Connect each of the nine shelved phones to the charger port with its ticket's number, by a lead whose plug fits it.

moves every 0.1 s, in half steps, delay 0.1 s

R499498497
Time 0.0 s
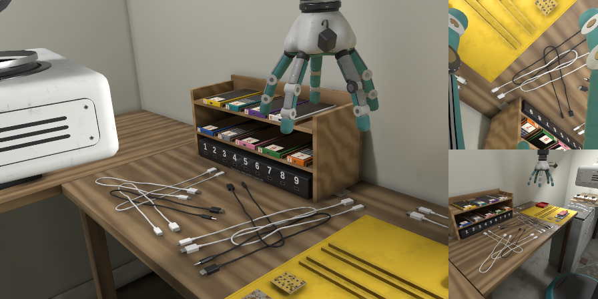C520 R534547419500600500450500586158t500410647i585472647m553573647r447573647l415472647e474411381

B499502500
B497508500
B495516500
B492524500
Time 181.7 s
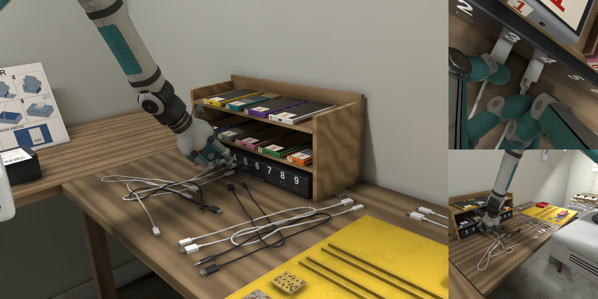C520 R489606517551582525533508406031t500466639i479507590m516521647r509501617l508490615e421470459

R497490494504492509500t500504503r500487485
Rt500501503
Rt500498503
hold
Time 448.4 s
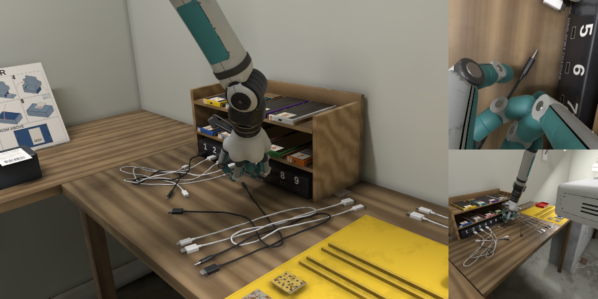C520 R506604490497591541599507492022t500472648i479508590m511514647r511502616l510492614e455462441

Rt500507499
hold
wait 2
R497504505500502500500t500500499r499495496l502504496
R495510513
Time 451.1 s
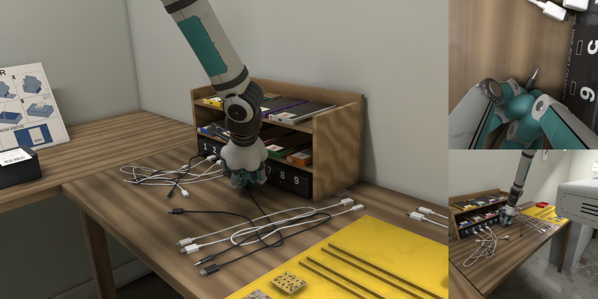C520 R504611496498591541599507490001t500498638i479507590m507510647r510503617l510491615e456468445

Rt500503498
Rt500504497
Rt500503498m497497498
Rt500502499
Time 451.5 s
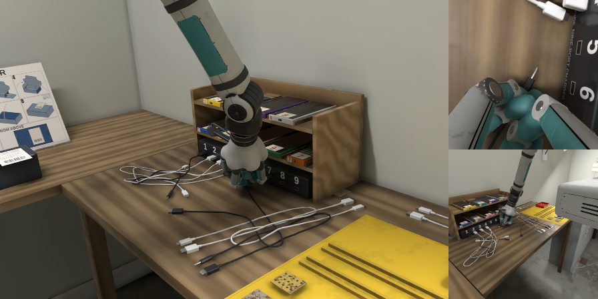C520 R504611496498591541599507490000t500498638i479507590m506509647r511503617l510492615e456468445

R498496499
R498488499t500503499
R498480499t500503499m498497498
R499482497t500502499
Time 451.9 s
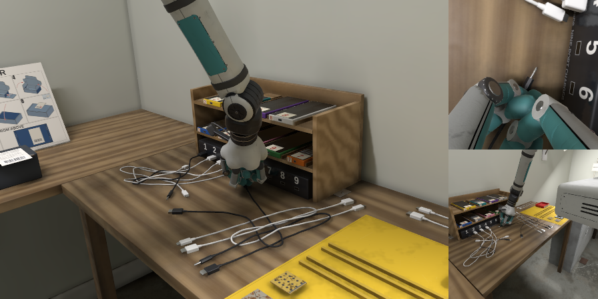C520 R504610496498591541599507490000t500498639i479507590m506508647r511503617l510492614e456467445

Rt500502499
R499498497t500502500
Rt500502500
R498498499501502498500t500498504r498486486l506513485
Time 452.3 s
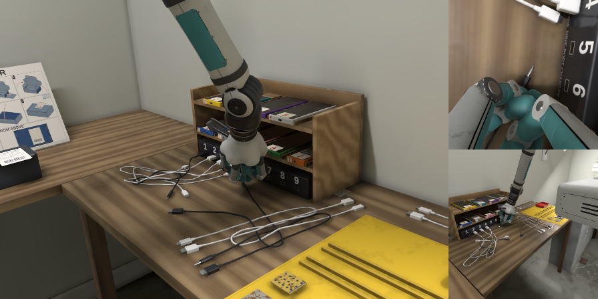C520 R504608496498591541599507490000t500497641i479507590m506508646r511503617l510492614e455466444

R497498498503508499500
R495496497503514502500t500500501r498486486l506513485
R494494494506522501500l506513485
R492494493509530500500
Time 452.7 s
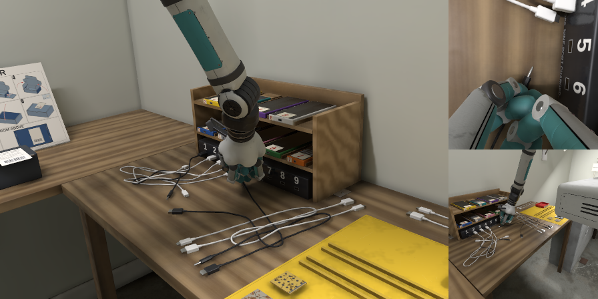C520 R503608495502590544598508479000t500495643i479508589m506508646r510502616l510492614e455464444

R490496494511534501500
R488496493509534500500
R490496494509534500500
R490494494510534499500
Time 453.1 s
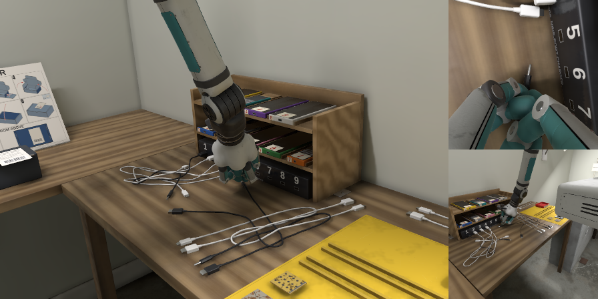C520 R501607495513587548589511456000t500495643i479508589m506508646r510502616l510492614e453461444

R490496494510532499500
R490496494508534498500
R493496496508534498500
R495496497506534497500
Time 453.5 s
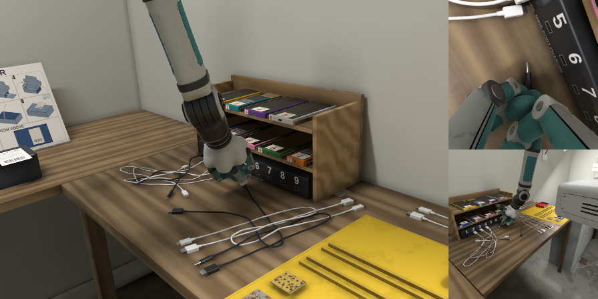C520 R500606494526583548575514436000t500495643i479508589m506508646r510502616l510492614e451459446

R501498503504536497500
R506500506504536497500
R509500509504534497500
R510500508503536499500
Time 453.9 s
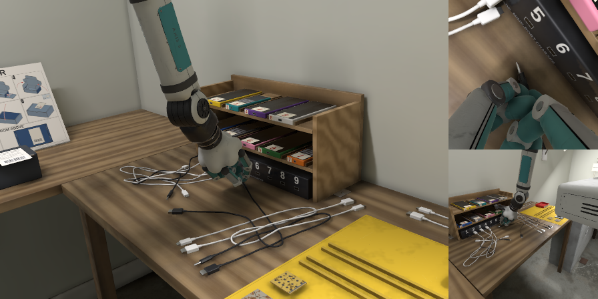C520 R501607495538582543559514420000t500495643i479508589m506508646r510502616l510492614e449459449

R510500508503536499500
R509500509502536497500
R509500509502536497500
R508500507501536498500
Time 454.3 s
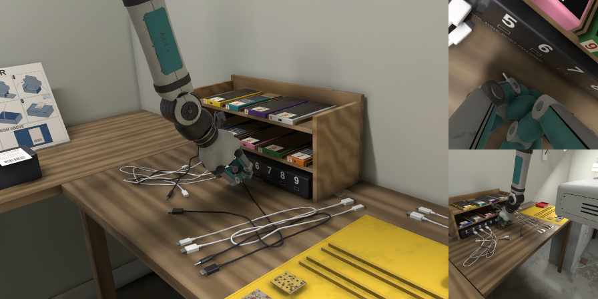C520 R503607497550581532536515408000t500495643i479508589m506508646r510502616l510492614e446460455

R510500508501534498500
R510502508501534498500
R504506505501530498500t500501500
R502510501501522498500
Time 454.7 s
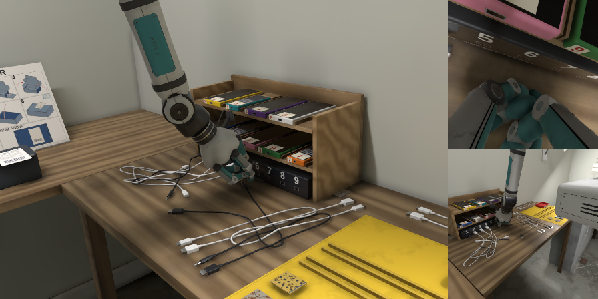C520 R506608499557580519511516402000t500495643i479508589m506508646r510502616l510492614e442462461

R499512497500514500500
R491512495
R477508492499492502500t500501500
R464504487499480502500t500500501
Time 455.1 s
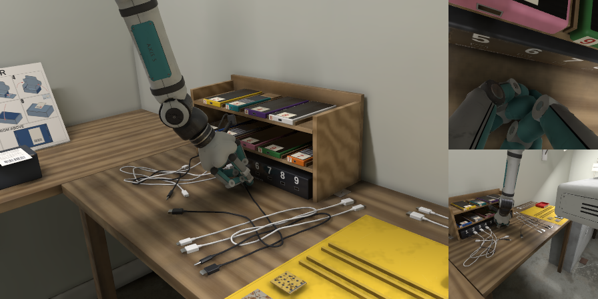C520 R504611499558580515504515401000t500495644i479508589m506508646r510502616l510492614e441465464

R455500482498472503500t500501499
R449502481497468505500t500503496
R449504476496470507500t500502496
R451502473496470507500t500503496
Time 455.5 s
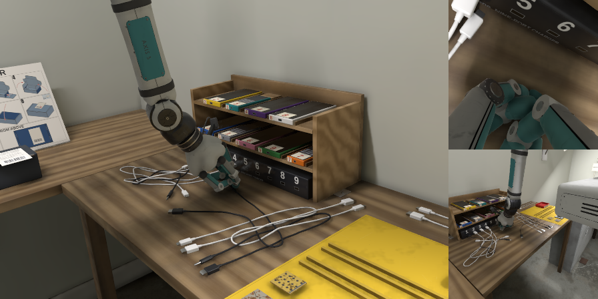C520 R495611496552582525524514404000t500496642i479508589m505508646r510502616l510492614e441462462

R453500469496472507500t500505494
R455500466496472507500t500508492
R458498465496472507500t500508493
R461498467497472505500t500503500
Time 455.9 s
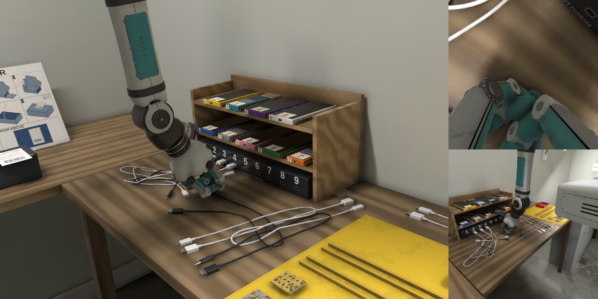C520 R483611489541585533546512412000t500498638i479508589m505509646r510502616l510492614e443457456

R465498464498470503500t500501502
R468496464499466502500t500500503
R471492466500468500500t500500502
R474486472500472500500t500500501
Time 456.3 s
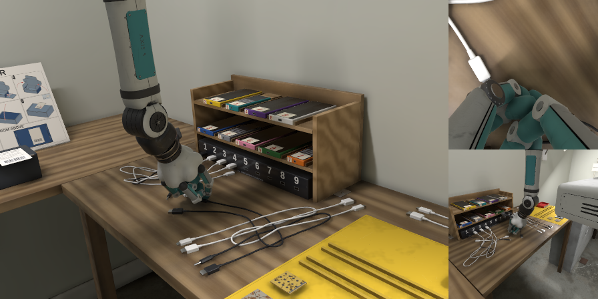C520 R476610482531586540565512425000t500497642i479508589m506508646r510502616l510492614e447455450

R488468484500482500500t500500501
R500452496500492500500
R504454500t500500501
R503464502
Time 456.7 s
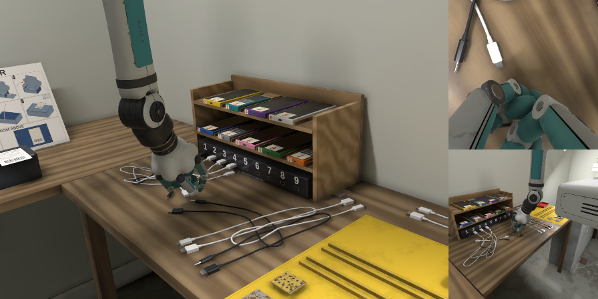C520 R475603480527586543571511431000t500496643i479508589m506508646r510502616l510492614e445450446

R502480501
Rt500500501
R499498497
hold
Rt500499500
hold
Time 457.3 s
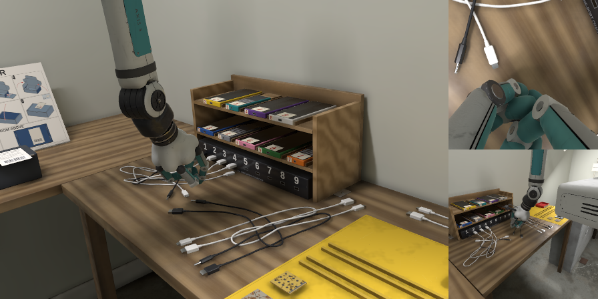C520 R475600480527586543571512431001t500494645i479508589m505508646r510502616l510492614e443445444

R498498499500504500500
R497498501499512502500
R494498503499520502500t500500501
R493496505499528502500
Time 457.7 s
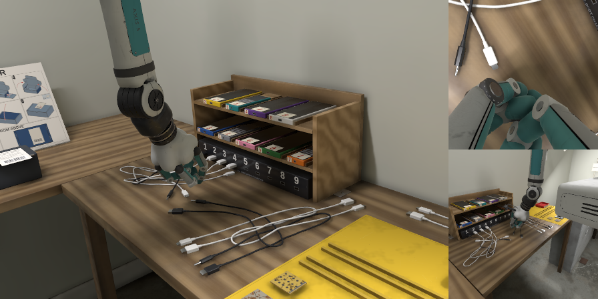C520 R475600481529587540567512426001t500493645i479508589m505507646r510502616l510492614e442445445

R492494507498534503500
R492494507496534503500
R490496506496534503500
R490496506498536503500
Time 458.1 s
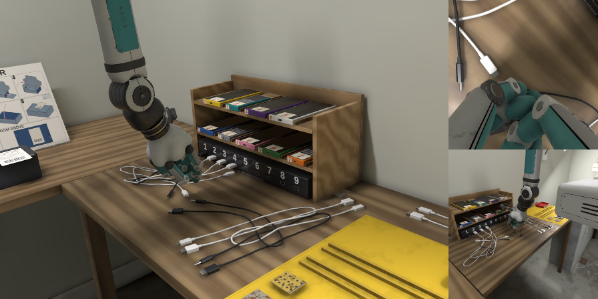C520 R473599482536588531546511412001t500493646i479508589m505507646r510502616l510492614e437444451

R492496507498536503500
R492496507498534503500
R492496507500534504500
R492496507501536503500
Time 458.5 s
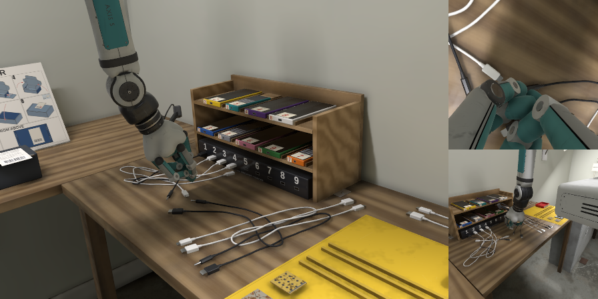C520 R471599484540590519521511403001t500493646i479508589m505507646r510502616l510492614e432443456

R492496507499536502500
R491496504498536503500
R493496505500536504500
R493496505500534504500
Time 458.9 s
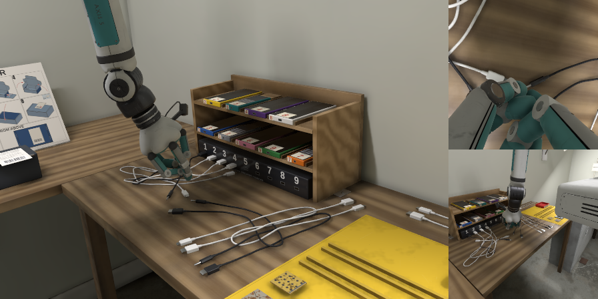C520 R470598486542591506491511401001t500493646i479508589m505507646r510502616l510492614e426443461

R493496505500534504500
R490496506501536503500
R492496507503536504500
R493496505503536504500
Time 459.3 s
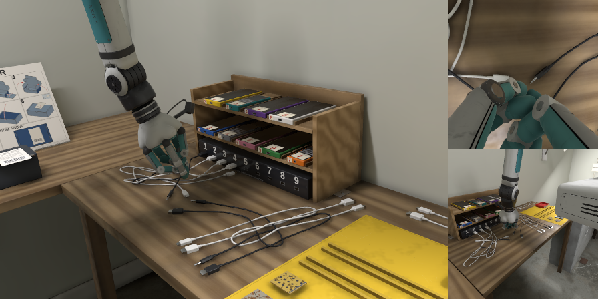C520 R468598488539592496465511407001t500493646i479508589m505507646r510502616l510492614e424443464

R494496503503536504500
R491496504502536505500
R492496507500534504500
R492496507501534503500
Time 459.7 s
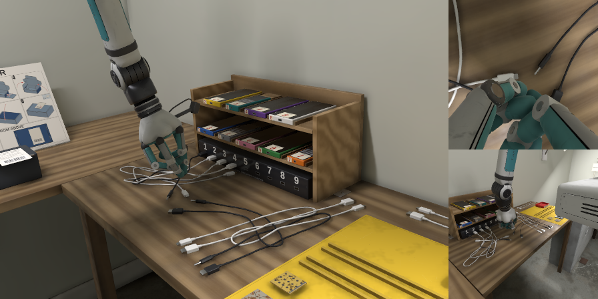C520 R466597489534593488443510418001t500493646i479508589m505507646r510502616l510492614e423444465

R491496504503536504500
R493496505503536504500
R493496505503534502500
R493496505503534502500
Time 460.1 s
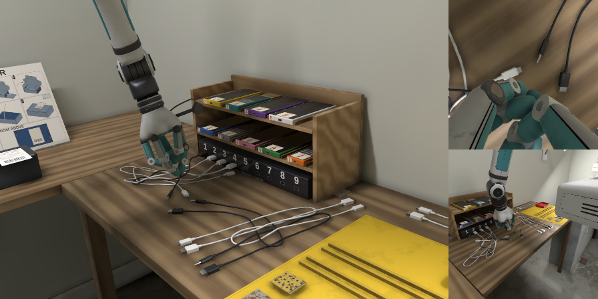C520 R465597490528594481424510436001t500493646i479508589m505507646r510502616l510492614e422445466

R493496505503536502500
R493496505503536502500
R493496505503534502500
R493496505503534502500
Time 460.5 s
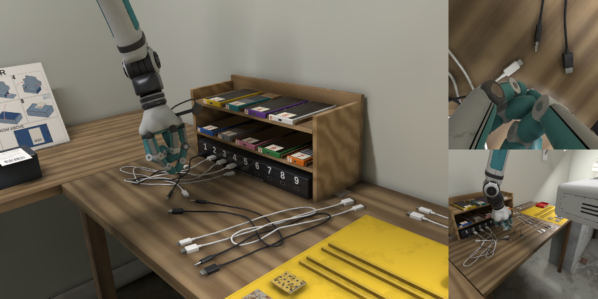C520 R462596492520595476408510462001t500493646i479508589m505507646r510502616l510492614e423447467

R494496503503534502500
R494494506503534502500
R494494503503530502500
R496496503504524500500
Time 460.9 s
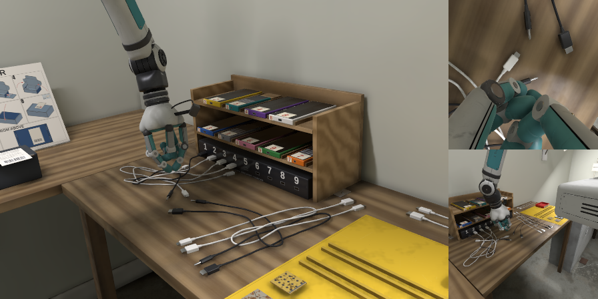C520 R461596494513596475401509487001t500493646i479508589m505507646r510502616l510492614e423447467

R497498501502516501500
hold
hold
hold
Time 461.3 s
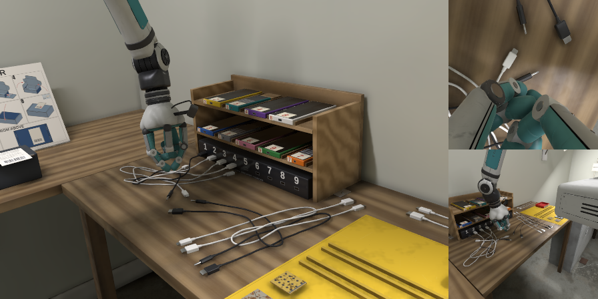C520 R460596494510596474401509494001t500493646i479508589m505507646r510502616l510492614e424448467

hold
hold
R500498496
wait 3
Rt500502489i533488551m500500491r492502513l469498530
Rt500497488i595468561m502502490r490506514l403475532
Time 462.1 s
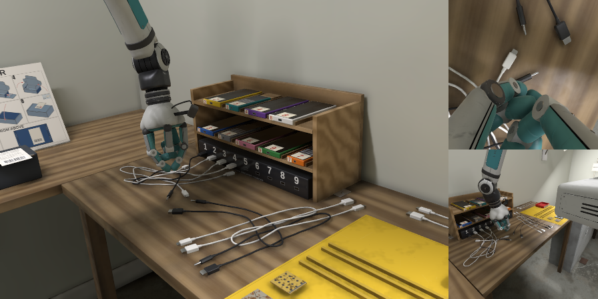C520 R461596494510596474401509494001t500493646i479508590m505507645r510502617l510492614e424448467

Rt500493490i630457533m503504490r489510512l382471513
Rt500497491m505503494r489508504l393476503
Rt500494494m504503493r489512506l441488476
Rt500490497m504505495r489512504
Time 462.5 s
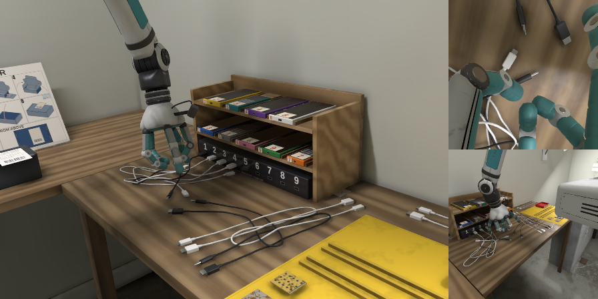C520 R461596494510596474401509494013t500485636i598468640m510515637r498510630l401467640e424448467

Rt500490498i509497492m505507496r490510501l490498491
Rt500489500i505498496m506509499r490508501
Rt500493500i503499498l497499498
Rr495503500l499500500
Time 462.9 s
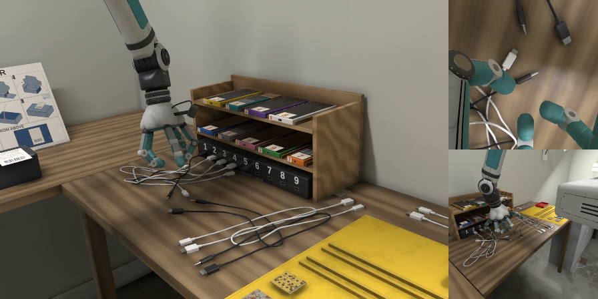C520 R461596494510596474401509494038t500472633i613463629m516522633r486522633l388464629e424448467

Rl500500501
Rl501500501
hold
hold
Ri503499497r505492503l496498496
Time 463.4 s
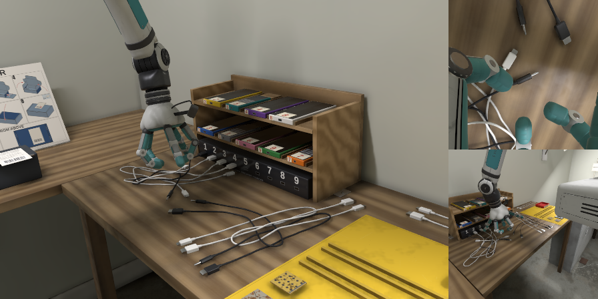C520 R461596494510596474401509494044t500470633i613463629m517524633r483524632l388464630e424448467

Ri494502505r504494503l505501504
Ri482506514r503496504l517505513
Ri481506514r499502505l516505512
Ri479507513r497503506l521507513
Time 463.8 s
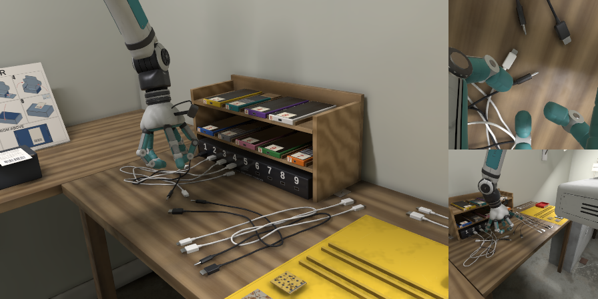C520 R461596494510596474401509494040t500470633i600467640m517524633r486520637l403468642e424448467

Ri478507511r497504506l522508511
Ri477508509r497505505l521507509
Ri476508507r496505505
Ri476508505r497504504l506502502
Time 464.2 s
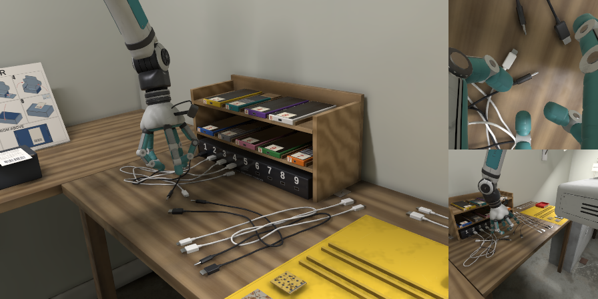C520 R461596494510596474401509494044t500470633i577475651m517524633r482525644l427476653e424448467

Ri476508503
Ri476508501
Rt500499499i476508499l501500500
Ri476508497
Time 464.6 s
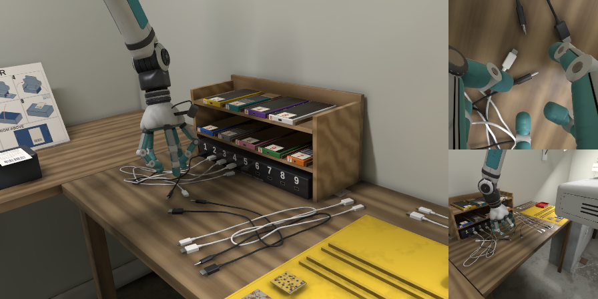C520 R461596494510596474401509494047t500471633i545486654m517524633r480528647l431478655e424448467

Ri477507495l502501500
Ri477507493l505502500
Ri478507491l506502500
Ri479507489l508502500
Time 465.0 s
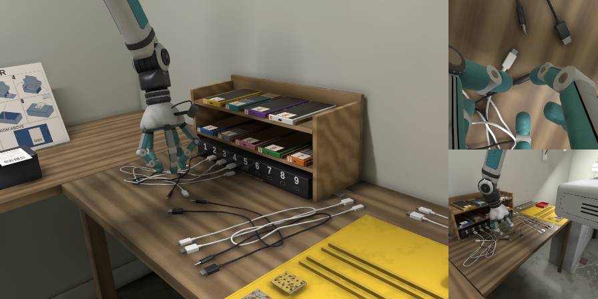C520 R461596494510596474401509494047t500470632i521493649m517524633r480528647l435479655e424448467

Ri480507488l509503500
Ri481506486l510503500
Ri483506485l509503499
Ri484505483l508503499
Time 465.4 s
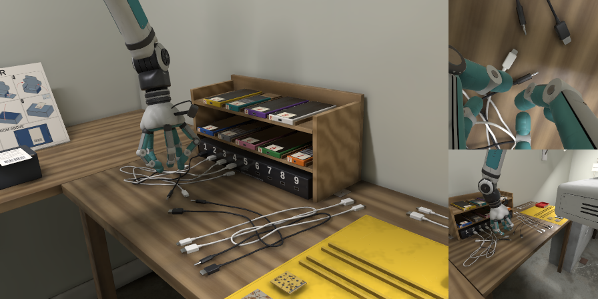C520 R461596494510596474401509494047t500470632i497501634m517524633r480528647l446482655e424448467

Ri486505482l507502498
Ri490503485l507502498
Ri494502488l507502498
Ri497501490l507502497
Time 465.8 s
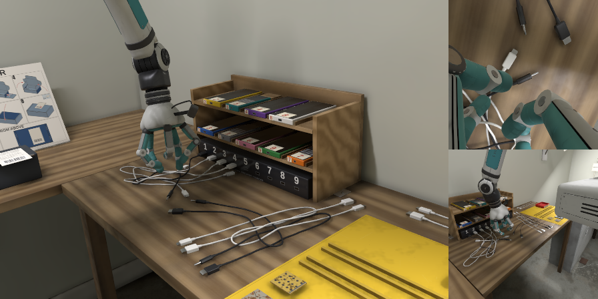C520 R461596494510596474401509494047t500470632i480507613m517524633r480528647l456486652e424448467

Ri499500492l507502497
Ri500500492l506502497
Ri500500492l506502496
Ri500500492
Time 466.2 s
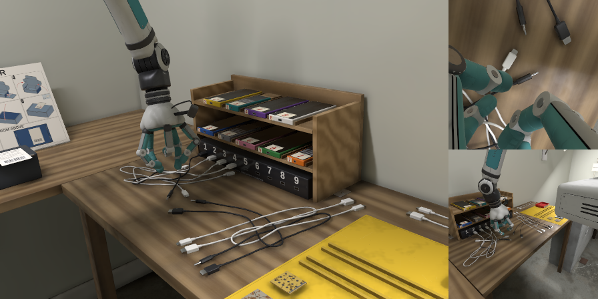C520 R461596494510596474401509494047t500470632i479507602m517524633r480528647l465488648e424448467

Ri501500492
Ri501500493
hold
hold
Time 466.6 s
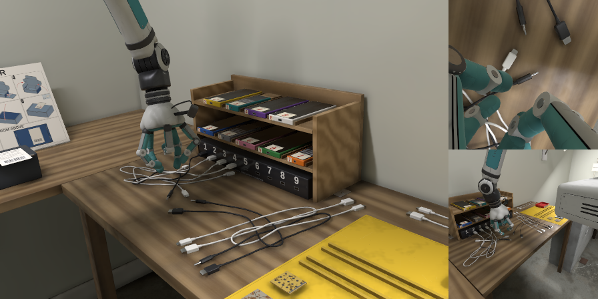C520 R461596494510596474401509494047t500470632i480507593m517524633r480528647l467489646e424448467

Rr506492500l510504500
Rr506492501l510503502
Rr513483491l520507491
Rr513483490l520507490
Rr512483489l520506489
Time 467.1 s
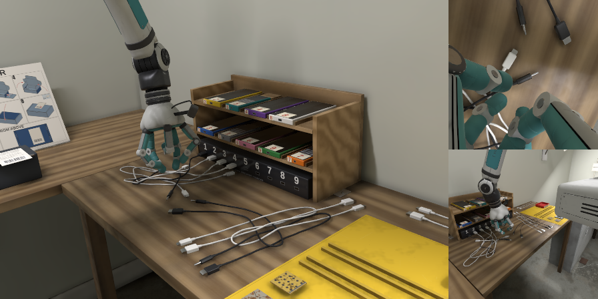C520 R461596494510596474401509494040t500470632i480507593m517524633r486519646l478493646e424448467

Rr511485487l518506487
Rr510485486l517506486
Rr508485485l515508485
Rr505484484l514509484
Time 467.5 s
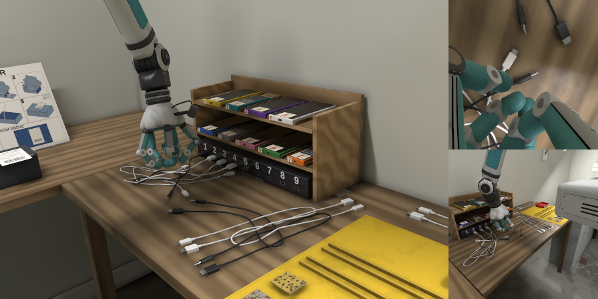C520 R461596494510596474401509494028t500470632i480507593m517524633r504505633l500495632e424448467

Rr504484484l512510484
Rr502484484l511511483
Rr501484483l510512483
R501500498499500497500r500484484l510513483
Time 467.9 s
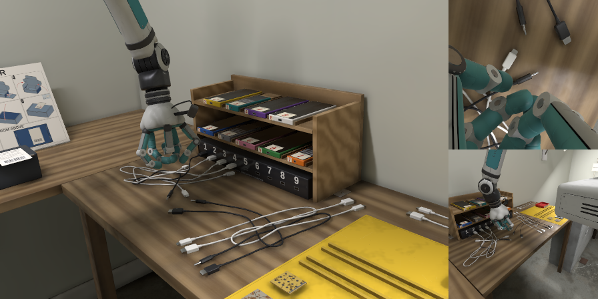C520 R461596494510596474401509494031t500471633i480507593m517524633r511502625l508492625e424448467

R506516506493500492500r500484483l509514483
R512532511484500487500r499484483l509514483
R515540515479500484500r498484483l508514483
R513536514482500483500r498484483l508514483
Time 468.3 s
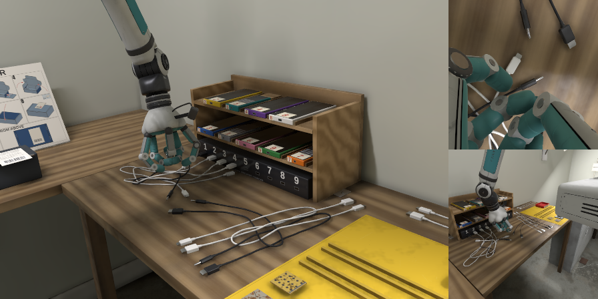C520 R463600496517593467401515493033t500470632i480507593m517524633r513501621l510492620e423457474

R506522506490500490500r498484483l508514483
Rl507514483
R500498496r497484483
Rl507514483
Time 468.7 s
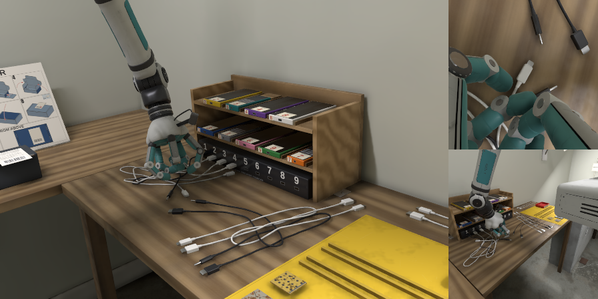C520 R464605497522589460403521492033t500470632i480507593m517524633r514501618l511491618e423461477

Rr498487488l506512487
Rr498487488
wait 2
Rm496494502
hold
Rm493489492
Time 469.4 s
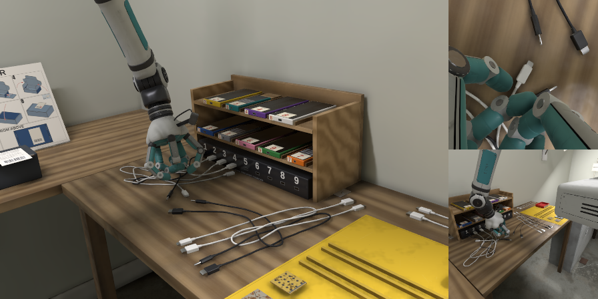C520 R464605497522589461403521492032t500470632i480507592m516522634r514501618l511491617e423461476

Rm492489491
Rm493490491
Rm493490491r497487488
Rm493490490l505512488
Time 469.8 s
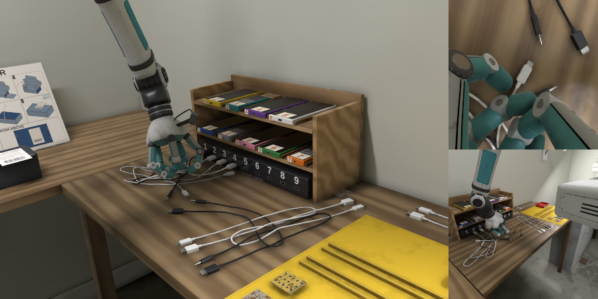C520 R464605497522589461403521492025t500470632i480507592m511514630r514500617l511490616e423461476

Rm492491490r497488487l505512488
Rm492491490l505512488
Rm492491490l505512488
Rm492491490l505512488
hold
R499500497m496496496r499495495l502505495
R504510493499500502500
R508522486497500505500
R512534482496500507500m496496496
